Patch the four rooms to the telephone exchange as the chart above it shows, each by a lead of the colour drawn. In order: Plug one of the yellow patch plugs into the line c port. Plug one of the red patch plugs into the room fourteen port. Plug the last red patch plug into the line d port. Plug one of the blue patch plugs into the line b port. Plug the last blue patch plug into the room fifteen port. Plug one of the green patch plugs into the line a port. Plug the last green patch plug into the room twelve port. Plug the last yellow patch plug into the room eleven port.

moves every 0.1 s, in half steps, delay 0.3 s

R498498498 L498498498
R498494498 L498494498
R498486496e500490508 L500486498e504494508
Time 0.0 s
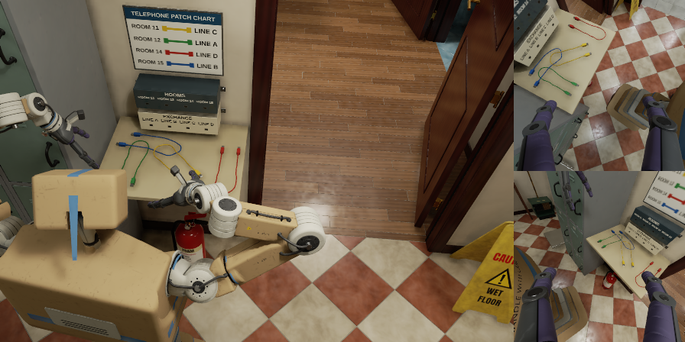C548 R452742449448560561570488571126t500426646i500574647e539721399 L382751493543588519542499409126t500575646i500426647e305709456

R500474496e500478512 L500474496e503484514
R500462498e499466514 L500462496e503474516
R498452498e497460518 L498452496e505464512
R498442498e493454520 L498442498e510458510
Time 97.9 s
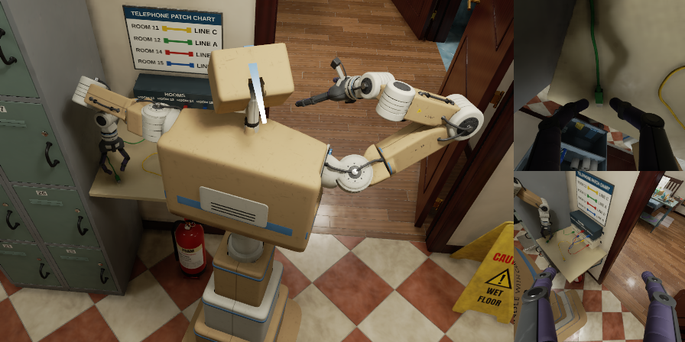C548 R555696505455560566577488563126t500426646i500574647e635677457 L376835544501597477588510547026t500521646i500479647e383723526

L501506496502498501500t500495500i500505500
Lt500496501i500505500
L495504495499500502500t500496501i500506500
L495504495t500496499i500508497
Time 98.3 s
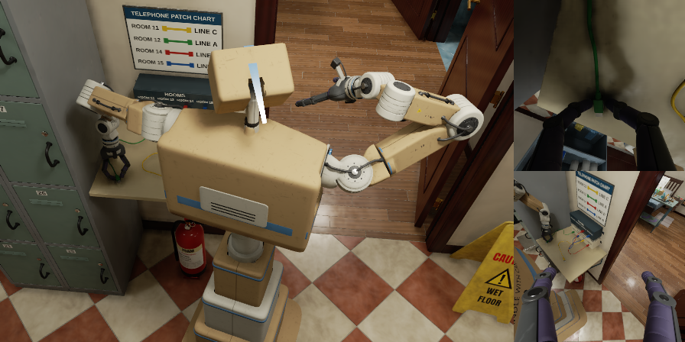C548 R555696505455560566577488563126t500426646i500574647e635677457 L376839543502597477588510547015t500516645i500483647e383726526

Lt500486493i500523488
Lt500477487i500535479
L495500495t500474485i500536477
L495480495i500536477
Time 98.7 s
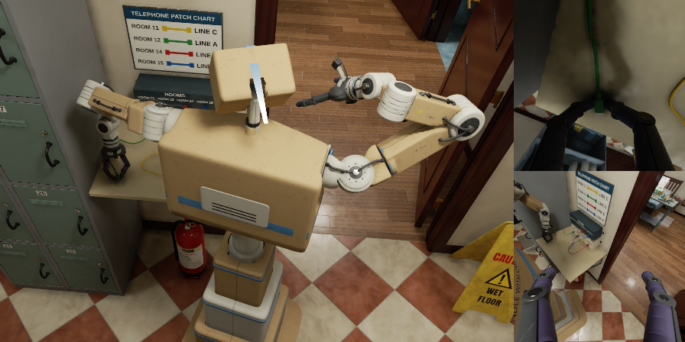C548 R556696505455560566577489563126t500426646i500574647e635677457 L377839543502597477588509547010t500514646i500487646e383726526

L499458496
L501434496t500480490i500530483
L504420499500496500500t500485494i500523489
L511410505500486500500t500483492i500527486
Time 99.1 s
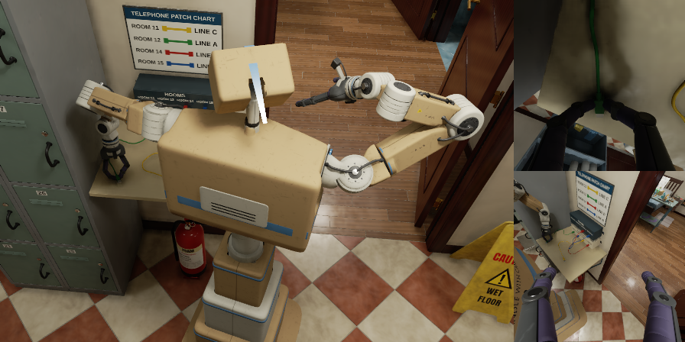C548 R555696505455560566577488563126t500426646i500574647e635677457 L376837543501597477588510547008t500512645i500487646e382724524

L517412513498470499500t500480490i500530483
L529428524499450498500t500477487i500533480
L539446533501434498500t500475486i500536477
L546462537501424498500
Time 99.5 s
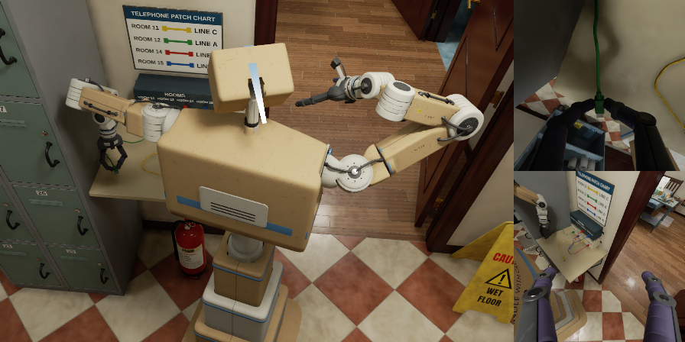C548 R555696505455560566577488563126t500426646i500574647e635677457 L377821543502598478585510552009t500513645i500488646e377717517

L546470539501422498500t500477488i500534480
L546474539503422497500i500535479
L546474537504422499500t500475486i500536477
L547474535504422499500
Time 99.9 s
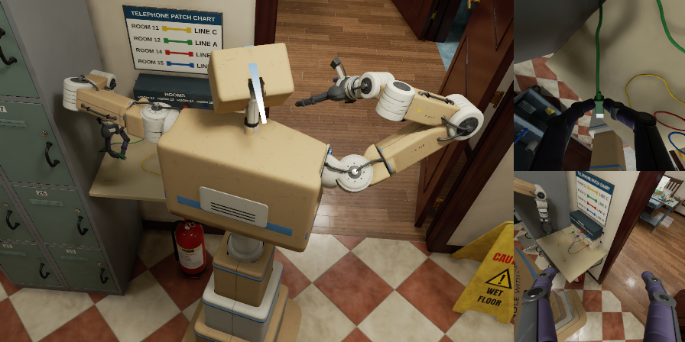C548 R555696505455560566577489563126t500426646i500574647e635677457 L385811551513598482551508585008t500512645i500488646e376715517

L546474537502422499500
L548474539502420499500t500478488i500533480
L548474539504420501500t500475486i500536477
L548474537504420501500
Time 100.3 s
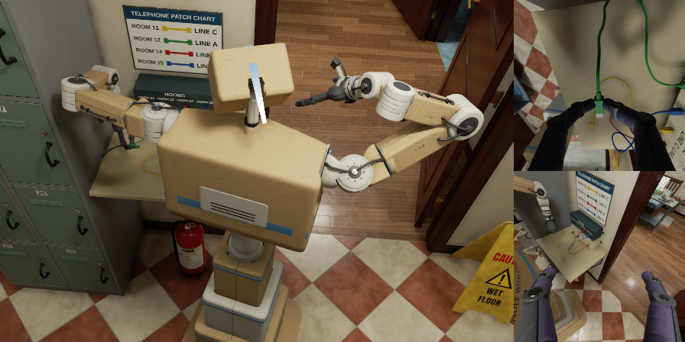C548 R555696505455560566577488563126t500426646i500574647e635677457 L394807559520598494500506600008t500512645i500487646e375714515

L548474537504420501500
L550474538504422501500
L550474538502422501500
L548474537502422501500
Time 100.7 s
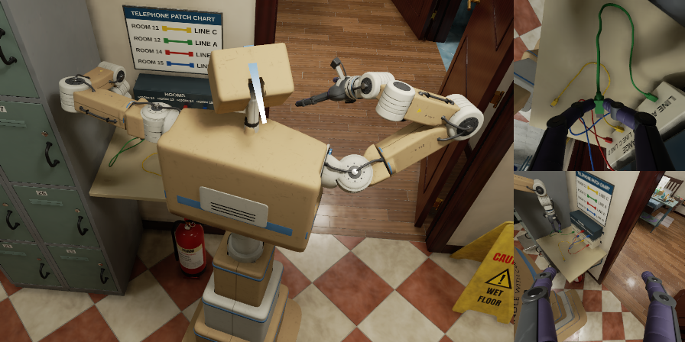C548 R555696505455560566577489563126t500426646i500574647e635677457 L404802568519598508446504584008t500512645i500487646e375714515

Re498500501 L548474539501422502500e531492554
L547478549501428504500e544488567
L540482560501438502500
L529494557499460502500
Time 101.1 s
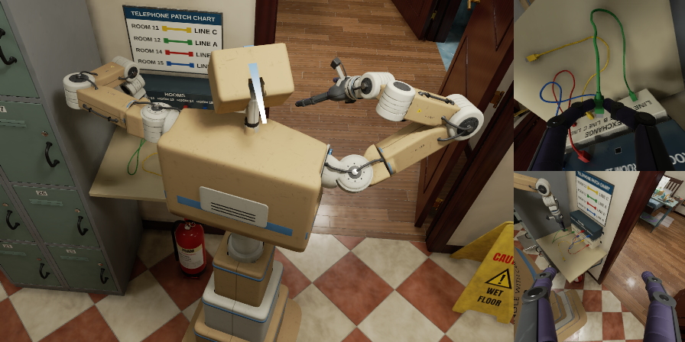C548 R555696505455560566577488563126t500426646i500574647e635677457 L413797577511598518410502544008t500512645i500487646e379714523

L514500549500482500500
L506502533t500478488i500534480
L502500517502500501500t500477487i500535479
L500498506t500477488i500533480
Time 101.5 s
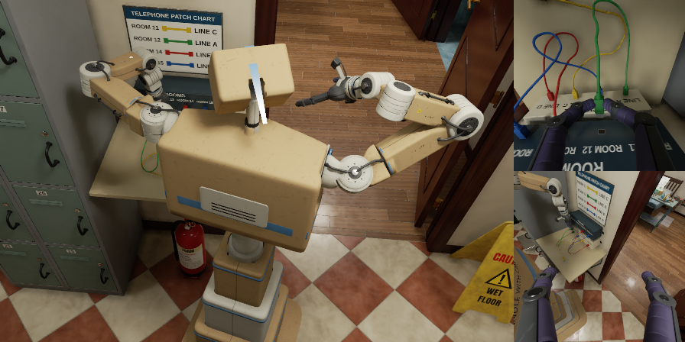C548 R555696505455560566577489563126t500426646i500574647e635677457 L420796589502598520400500509008t500512645i500487646e389712534

Lt500483492i500526487
Lt500489496i500517493
hold
L501498498
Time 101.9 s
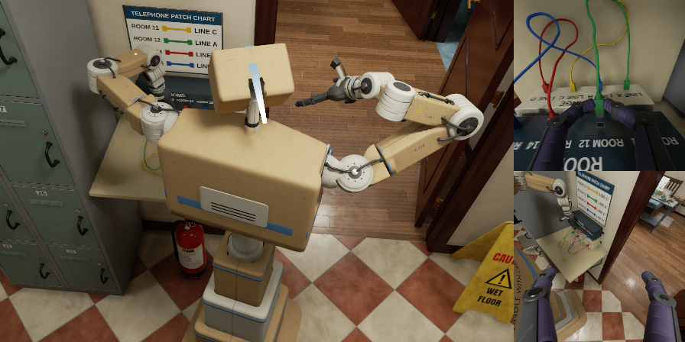C548 R555696505455560566577488563126t500426646i500574647e635677457 L420796593502598521400500508008t500512645i500487646e391713536

Lt500488495
hold
hold
hold
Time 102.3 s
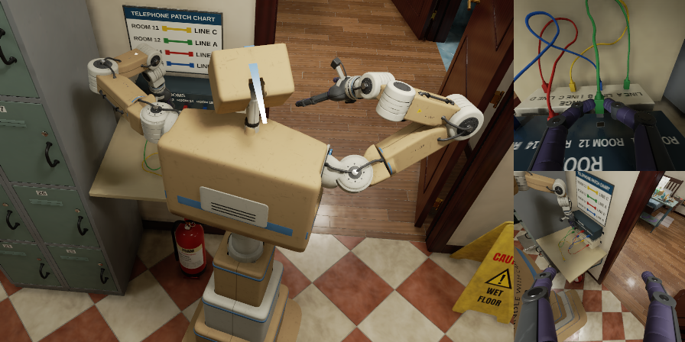C548 R555696505455560566577488563126t500426646i500574647e635677457 L420796593502598521400500508009t500513646i500487646e391713536

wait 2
L501494504497500495500
L501492513496500491500
L502492517498500491500
L504494516
L505496514
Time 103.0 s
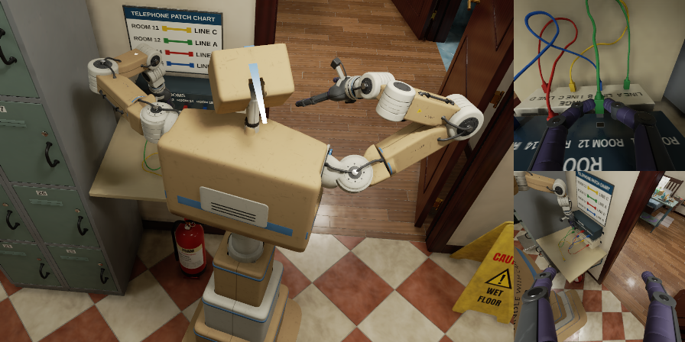C548 R555696505455560566577488563126t500426646i500574647e635677457 L420796594505598519400503508009t500513646i500487646e391713537

L503496511
L501496511
L501496511
L503496513
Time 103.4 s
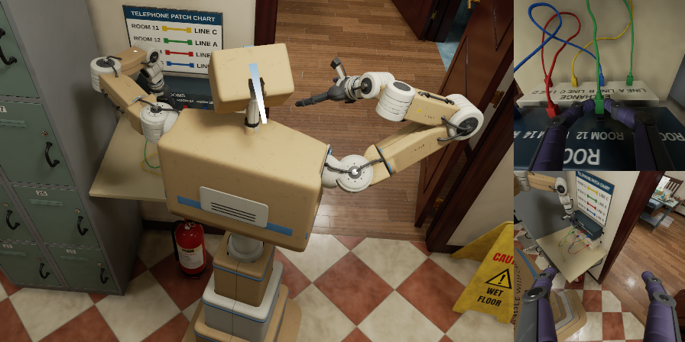C548 R555696505455560566577488563126t500426646i500574647e635677457 L421796597507598519400505508009t500513646i500487646e393713538

L504496518t500485493i500521490
L503496519t500482491i500525487
L503496519t500480490i500528485
L503496519t500478488i500532482
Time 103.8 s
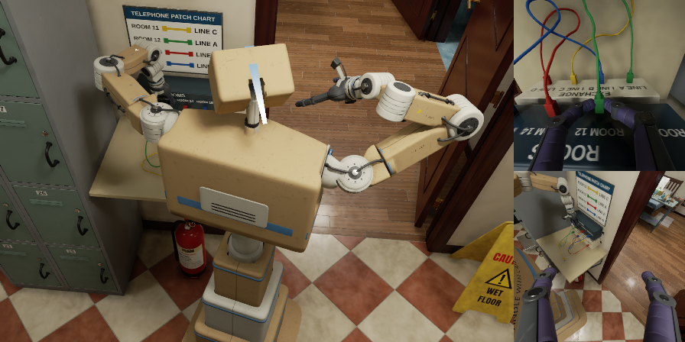C548 R555696504455560566577488563126t500426646i500574647e635677457 L421796600506598519400505508009t500513646i500487646e396713540

L504498518t500476486i500535479
Lt500475486i500536478
Li500537476
hold
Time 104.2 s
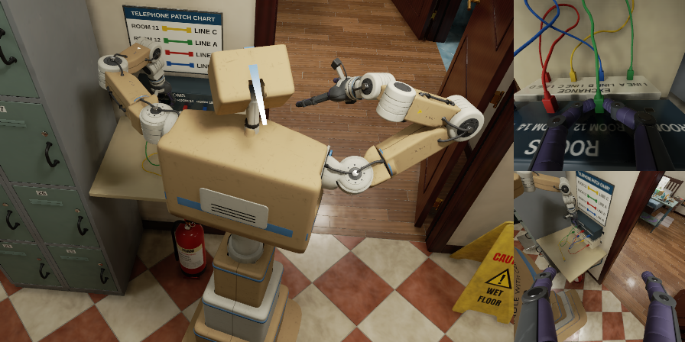C548 R555696504455560566577489563126t500426646i500574647e635677457 L421796601506598518400505508008t500512645i500487646e398713542

hold
L503496505
L502496499
L502496494
